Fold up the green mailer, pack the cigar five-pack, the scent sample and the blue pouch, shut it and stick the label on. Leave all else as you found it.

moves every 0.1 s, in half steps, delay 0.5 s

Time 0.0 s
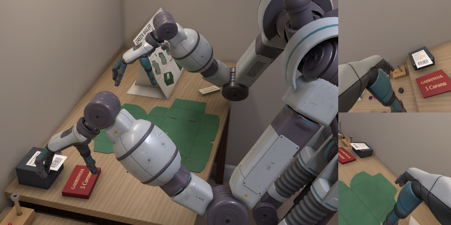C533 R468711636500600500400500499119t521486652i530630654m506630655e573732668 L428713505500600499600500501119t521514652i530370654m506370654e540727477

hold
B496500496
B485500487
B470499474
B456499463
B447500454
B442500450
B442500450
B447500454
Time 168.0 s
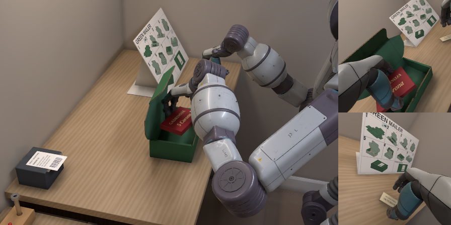C533 R547731685499600502450498587062t521517653i530599655m505599654e653745645 L515725596501600500577499436086t522490653i529381656m506386655e545694463

hold
hold
L500500500
hold
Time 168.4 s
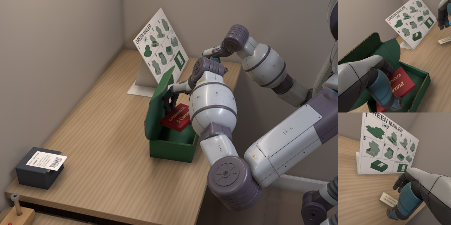C533 R547731685499600502450498587062t521517653i530599655m505599654e653745645 L515726601500600500576500435086t522490653i529381656m506386655e543696471

hold
hold
L488514501500498500500
L482530500500494500500
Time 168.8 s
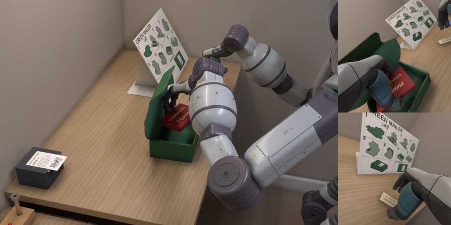C533 R547731685499600502450498587062t521517653i530599655m505599654e653745645 L515726601500600501576500435086t522490653i529381656m506386655e543696471

L487546500
L496554500
L498558499
L500558500e516516495
L501554498
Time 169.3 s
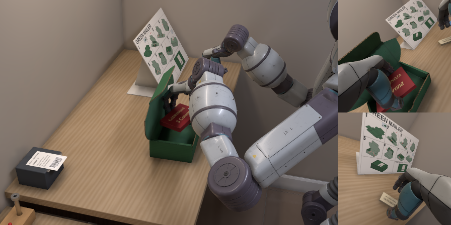C533 R547731685499600502450498587062t521517653i530599655m505599654e653745645 L514727601500600501576500435086t522490653i529381656m506386655e543697471

L501546498
L500536500
L500524500
L500512500
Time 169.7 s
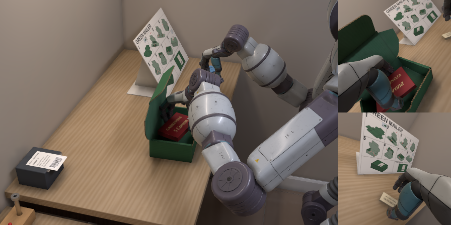C533 R547731685499600502450498587062t521517653i530599655m505599654e653745645 L513738601501600501577500437086t522490653i529381656m506386655e547701471

hold
hold
Lt499493500m500506499
Lt500498500m500502500
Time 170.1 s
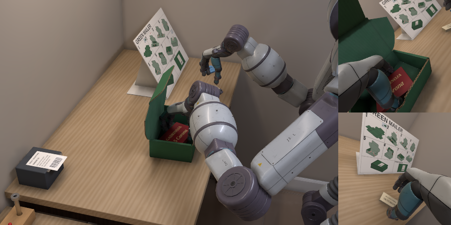C533 R547731685499600502450498587062t521517653i530599655m505599654e653745645 L513749601501600501577500437086t522490653i529381656m506386655e550704470

Lt500501500i500499500m500499500
hold
Lt500501500i500499500m500499500
Lt500501500i500499500m500499500
Lt500503500i500497499m500497500
Lm500497500
Li500499500m500497500
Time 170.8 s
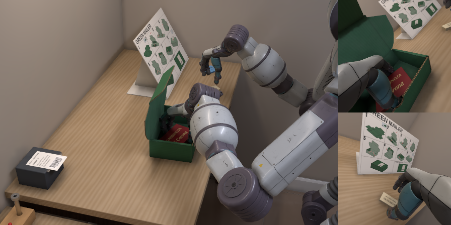C533 R547731685499600502450498587062t521517653i530599655m505599654e653745645 L513750601500600501577500437089t522491653i529379656m506384655e550705470

Li500501500
Li500502501
L500496500i500502501
L500492500
L500480500m500501500
L500464500
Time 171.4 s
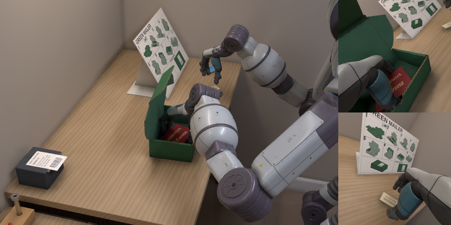C533 R547731685499600502450498587062t521517653i530599655m505599654e653745645 L513750601500600501577500437095t522494653i529377655m506381655e551705470

L500442500m500502500e480476504
L503426499t500503500i500497499e474470503
L508418493t500507500e477470497
L515420478501500498500t500507500i500496498e486472484
